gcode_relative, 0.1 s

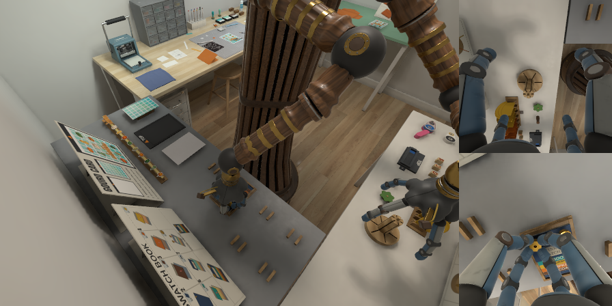R 530 -248 39, 1 1 -100, -93 36 0, 19, tips 0 -19 178, 18 1 178, 0 19 177, -20 -1 179. L 661 284 213, 0 0 -100, 0 -100 0, 195, tips 0 110 179, 110 0 179, 0 -110 179, -110 0 179. Base. Camera 927 -275 859, -62 3 -78, 1 100 3

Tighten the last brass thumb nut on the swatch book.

T1 G91 G1 X0.0 Y-0.1 Z0.8 A0.0 B0.1 C-2.5 S4.5
T1 M100 (thumb) 0.0 -5.9 3.0
T1 M100 (index) 8.9 -0.9 5.0
T1 M100 (middle) 0.9 6.1 4.0
T1 M100 (ring) -9.1 0.0 5.0
